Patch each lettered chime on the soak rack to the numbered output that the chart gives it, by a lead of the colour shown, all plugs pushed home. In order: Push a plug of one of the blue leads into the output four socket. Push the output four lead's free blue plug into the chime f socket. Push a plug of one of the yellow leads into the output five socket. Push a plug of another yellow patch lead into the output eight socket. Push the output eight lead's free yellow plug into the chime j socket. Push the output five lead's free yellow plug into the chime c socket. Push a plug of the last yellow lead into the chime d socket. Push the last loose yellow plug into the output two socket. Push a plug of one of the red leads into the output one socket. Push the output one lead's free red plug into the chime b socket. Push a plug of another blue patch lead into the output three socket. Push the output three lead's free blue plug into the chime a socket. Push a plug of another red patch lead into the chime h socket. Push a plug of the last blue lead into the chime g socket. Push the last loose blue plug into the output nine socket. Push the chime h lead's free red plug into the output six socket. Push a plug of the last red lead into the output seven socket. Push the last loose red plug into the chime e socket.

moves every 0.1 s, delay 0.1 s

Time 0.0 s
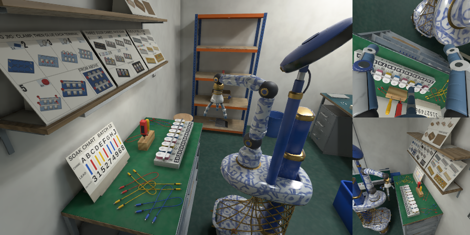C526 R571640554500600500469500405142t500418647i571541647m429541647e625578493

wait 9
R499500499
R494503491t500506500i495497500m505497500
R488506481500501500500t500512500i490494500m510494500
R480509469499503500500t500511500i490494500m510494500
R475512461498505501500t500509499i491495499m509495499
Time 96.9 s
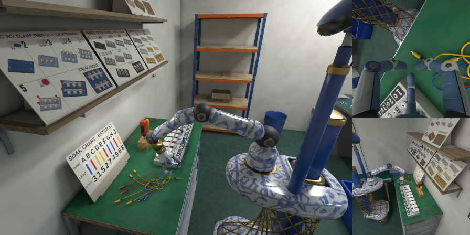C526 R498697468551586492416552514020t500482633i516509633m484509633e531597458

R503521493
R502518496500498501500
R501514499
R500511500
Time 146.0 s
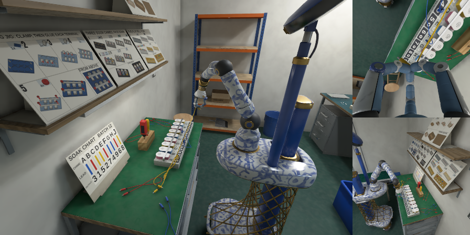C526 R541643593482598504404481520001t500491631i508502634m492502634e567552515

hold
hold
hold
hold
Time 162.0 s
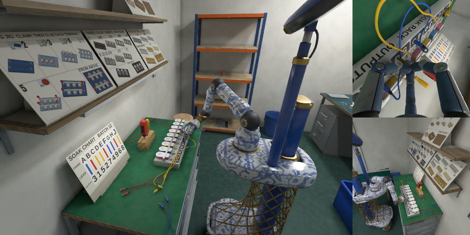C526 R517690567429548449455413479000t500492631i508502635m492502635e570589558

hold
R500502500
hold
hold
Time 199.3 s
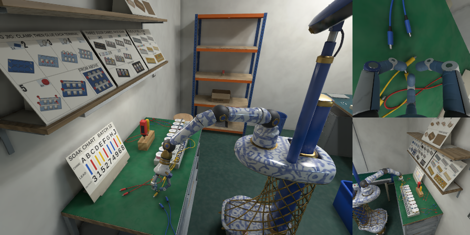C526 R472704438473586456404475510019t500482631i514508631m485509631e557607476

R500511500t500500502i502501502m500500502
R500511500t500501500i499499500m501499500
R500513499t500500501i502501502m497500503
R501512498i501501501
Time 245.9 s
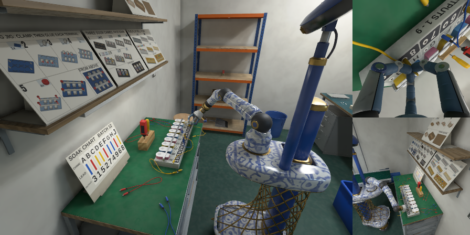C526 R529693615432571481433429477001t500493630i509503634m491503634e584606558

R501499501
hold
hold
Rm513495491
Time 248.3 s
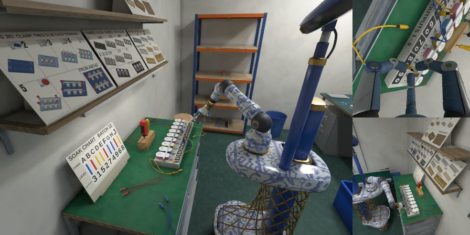C526 R542684606441579482420446524020t500482633i516509633m484509633e581587550

R507501476484522486500
R508502478485521487500
R507506482489517490500
R505512489494509494500
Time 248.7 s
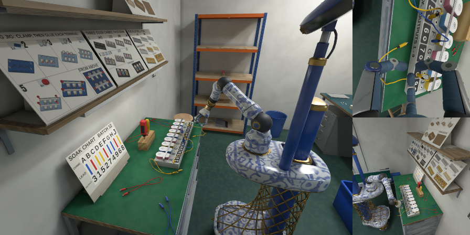C526 R545685596450585481425469559020t500482633i516509633m484509633e576582543

R502513494497503497500
R501509497
hold
hold
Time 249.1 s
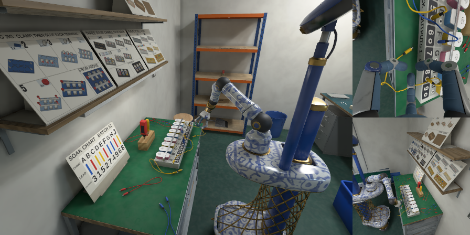C526 R546689594452586480427475564020t500482633i516509633m484509633e575584544

hold
hold
R495511495501501500500
R490522490500502500500
R488529487500503500500
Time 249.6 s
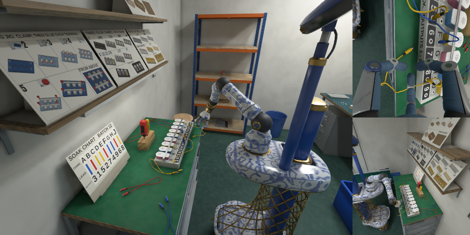C526 R545692593452586481428474564020t500482633i516509633m484509633e574585544

R489528488500504500500e490513500
R493524491e491512500
R496520495
R499515499501501500500
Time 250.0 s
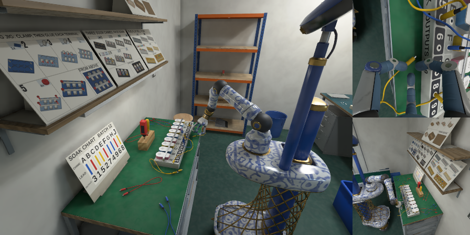C526 R541703588452586482430475567020t500482633i516509633m484509633e571590544

R500513500
R500510500
R500509500
R500506500
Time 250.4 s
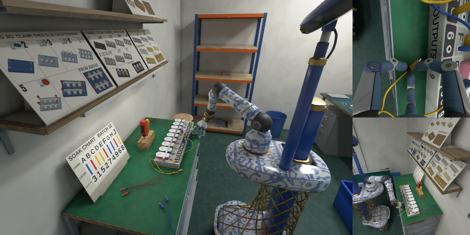C526 R541708588451586483431474567019t500483632i516509633m485509632e571593545

Rt500499501m499500501
hold
hold
Rt500503501i496498500m503497501
hold
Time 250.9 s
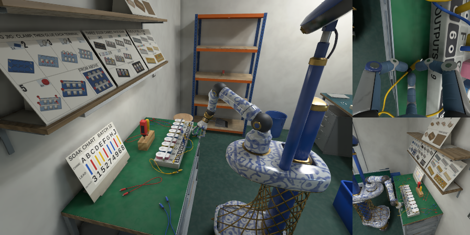C526 R541708588452586484431474568018t500484632i515509633m485509632e571593545

Rt500504501i496498500
Rm503497500
Rt500504501i501500500m504497500
Rt500504500i500500499m504497500
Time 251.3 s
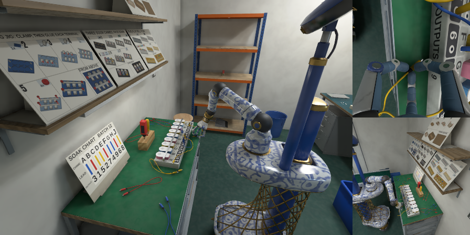C526 R541709588452586483431474568012t500487632i513508633m489507633e571593545

Rt500504500m499499500
Rt500504500
Rt500504501i500500501
Rt500504501
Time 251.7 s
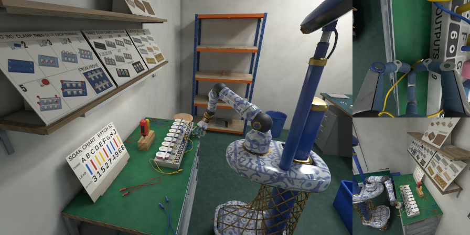C526 R541709588452586483431474567008t500491632i513508632m491506632e571593545

Rt500500499i499500500m500499500
Rt500503498i495497498m505496498
R499501500
R499499500t500503498m505497497
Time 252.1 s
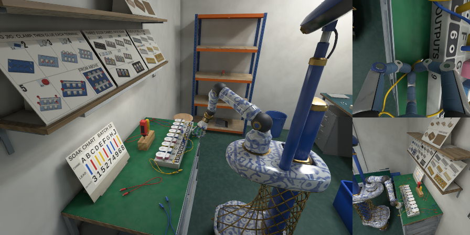C526 R541709588451586484431474568006t500491633i512507631m491506632e571593545

R499494499t500504497i496498498m505496496
R499489499t500505497i496498498m506496496
R500484500m506495495
R500479500t500505497
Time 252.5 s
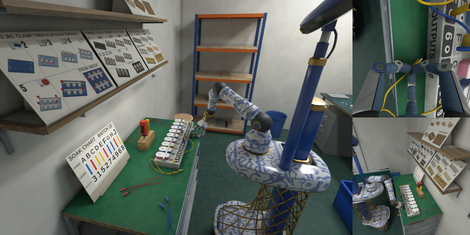C526 R541705588451586483431474567002t500492632i508505629m492507633e571590544

R500476500i498499500
R500476500t500505497m506494495
R500481500
hold
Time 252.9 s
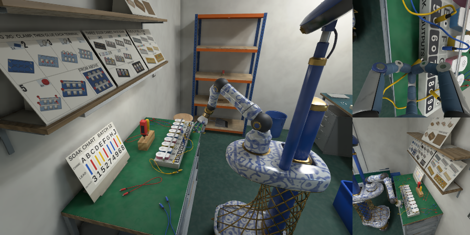C526 R541696588451586483431474567002t500492633i507504629m492507633e572584541

hold
hold
hold
R499489502
R498478505503499499500e498488489
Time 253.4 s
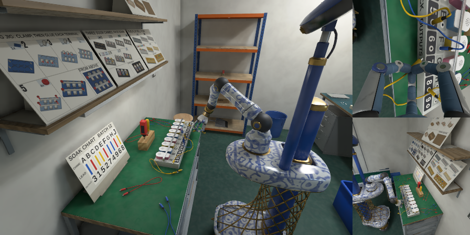C526 R541695588451586483431474567002t500492633i507504629m492507633e572583541

R496469507510495494500
R495467509517492488500t500506496i498499499m507494495
R494468511519489483500
R493470512518487479500i497498498m508493494
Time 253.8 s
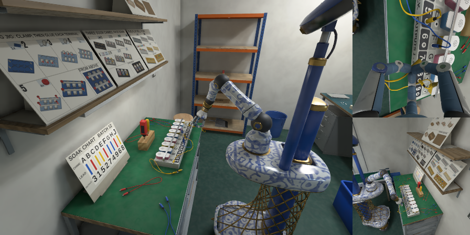C526 R540683592462592494423472557001t500492633i507504629m492507633e568574529

R490470517514484477500t500507495m509493493
R488470521509482477500i496497497m510492492
R487474529504479482500t500508495
R486479534503478487500
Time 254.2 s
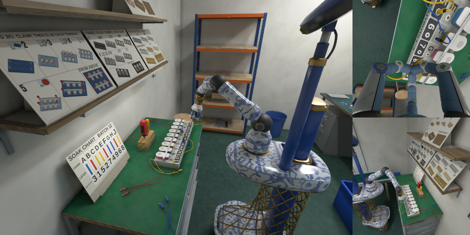C526 R536670600491599505406490533001t500492633i507504629m492507633e560578524

R487487536508478492500
R487496534516480495500e493512500
R488503529524483495500e485504482
R490508524530485493500e477503469
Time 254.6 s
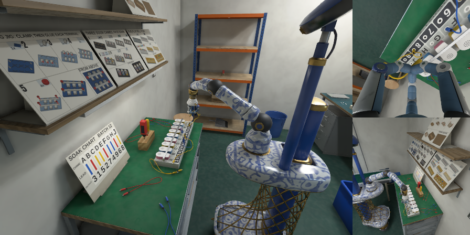C526 R531666614499598519400499503001t500493633i507504629m492507633e557585527

R492512519533488490500
R493514516533490488500
R493517515533491485500
R493520515531492483500
